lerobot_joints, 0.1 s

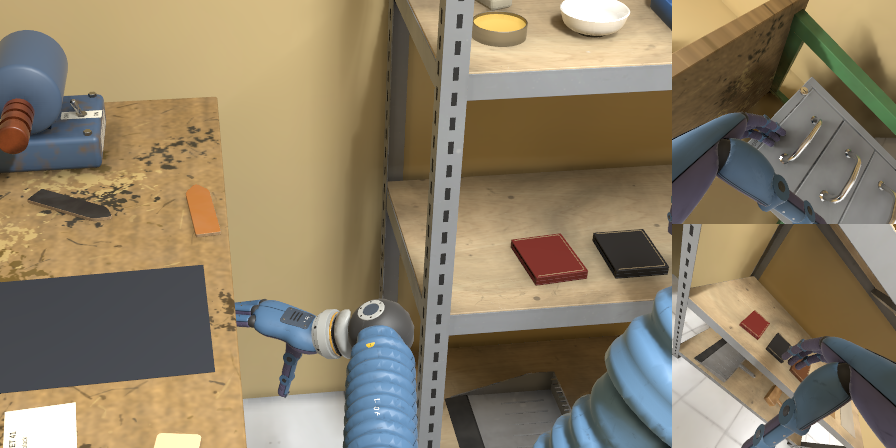R joints 60 29 -74 117 25 -93 76, 632 7 705, 0 0 -100, 100 0 0, 116, tips 15 -27 139, 23 111 142, 6 111 142, -11 111 137. L joints 7 32 -6 97 -38 -74 80, 662 634 550, 26 51 -82, -39 -72 -57, 116, tips 15 27 139, 23 -111 142, 6 -111 142, -8 -107 138. Torso joints 280. Camera -574 669 1575, 83 -11 -54, -13 -99 1
{"right_j1.pos": 60.4, "right_j2.pos": 29.3, "right_j3.pos": -74.3, "right_j4.pos": 116.9, "right_j5.pos": 24.7, "right_j6.pos": -92.8, "right_j7.pos": 76.1, "right_grip.pos": 100, "right_thumb_x.pos": 15.0, "right_thumb_y.pos": -27.0, "right_thumb_z.pos": 138.7, "right_index_x.pos": 23.1, "right_index_y.pos": 110.7, "right_index_z.pos": 142.2, "right_middle_x.pos": 6.1, "right_middle_y.pos": 110.9, "right_middle_z.pos": 142.1, "right_ring_x.pos": -10.6, "right_ring_y.pos": 111.5, "right_ring_z.pos": 137.5, "left_j1.pos": 6.8, "left_j2.pos": 31.9, "left_j3.pos": -6.4, "left_j4.pos": 97.2, "left_j5.pos": -38.1, "left_j6.pos": -73.7, "left_j7.pos": 80.1, "left_grip.pos": 100, "left_thumb_x.pos": 15.0, "left_thumb_y.pos": 27.2, "left_thumb_z.pos": 138.6, "left_index_x.pos": 23.0, "left_index_y.pos": -110.8, "left_index_z.pos": 142.2, "left_middle_x.pos": 6.0, "left_middle_y.pos": -110.8, "left_middle_z.pos": 142.1, "left_ring_x.pos": -8.2, "left_ring_y.pos": -107.1, "left_ring_z.pos": 137.9, "t1.pos": 279.6}

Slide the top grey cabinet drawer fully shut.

{"right_j1.pos": 60.5, "right_j2.pos": 29.3, "right_j3.pos": -74.3, "right_j4.pos": 116.9, "right_j5.pos": 24.7, "right_j6.pos": -92.8, "right_j7.pos": 76.1, "right_grip.pos": 100, "right_thumb_x.pos": 15.0, "right_thumb_y.pos": -27.0, "right_thumb_z.pos": 138.7, "right_index_x.pos": 23.1, "right_index_y.pos": 110.7, "right_index_z.pos": 142.2, "right_middle_x.pos": 6.1, "right_middle_y.pos": 110.9, "right_middle_z.pos": 142.1, "right_ring_x.pos": -10.6, "right_ring_y.pos": 111.5, "right_ring_z.pos": 137.5, "left_j1.pos": 6.8, "left_j2.pos": 31.7, "left_j3.pos": -6.1, "left_j4.pos": 97.2, "left_j5.pos": -37.1, "left_j6.pos": -73.7, "left_j7.pos": 79.9, "left_grip.pos": 100, "left_thumb_x.pos": 15.1, "left_thumb_y.pos": 26.8, "left_thumb_z.pos": 138.8, "left_index_x.pos": 23.1, "left_index_y.pos": -110.8, "left_index_z.pos": 142.2, "left_middle_x.pos": 6.0, "left_middle_y.pos": -110.8, "left_middle_z.pos": 142.1, "left_ring_x.pos": -12.8, "left_ring_y.pos": -116.1, "left_ring_z.pos": 137.3, "t1.pos": 279.5}
